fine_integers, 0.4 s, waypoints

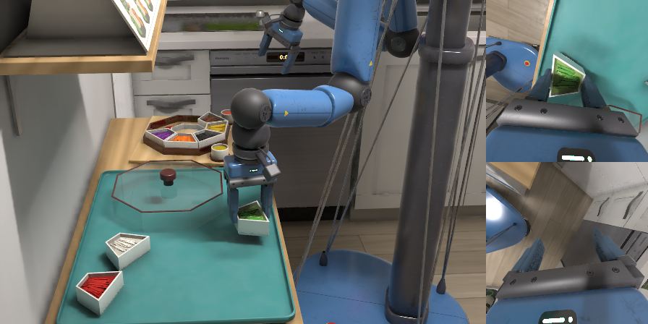R 359 -274 917, 35 -8 -93, 81 -48 34, 94. L 242 504 842, 0 0 -100, 87 49 0, 56. Base. Camera -9 1533 1479, 22 -87 -44, -97 -25 0
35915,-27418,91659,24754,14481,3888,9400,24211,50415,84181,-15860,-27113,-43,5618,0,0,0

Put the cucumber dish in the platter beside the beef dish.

35902,-27457,91649,24757,14481,3897,9400,27425,41491,88409,-15427,-27389,5,4815,-5,-5,-2
